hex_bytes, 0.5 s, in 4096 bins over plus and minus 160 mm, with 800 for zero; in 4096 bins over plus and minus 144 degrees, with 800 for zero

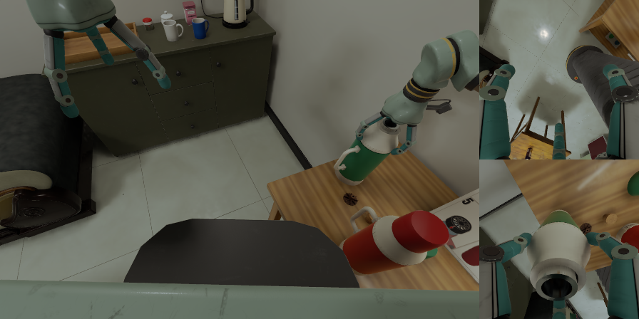R 406 450 395, 0 100 1, -55 1 -83, 92, tips 0 -55 147, 47 26 146, -46 27 146. L -208 205 306, 0 100 0, 100 0 -2, 142, tips 0 82 147, 71 -41 147, -71 -41 147. Base. Camera 655, 0 82 57, 100 0 0

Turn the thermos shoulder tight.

7F27FC81A7FE7FFB65749800800800800800800800800800800800800800800800000800800800800800800800800800800800800
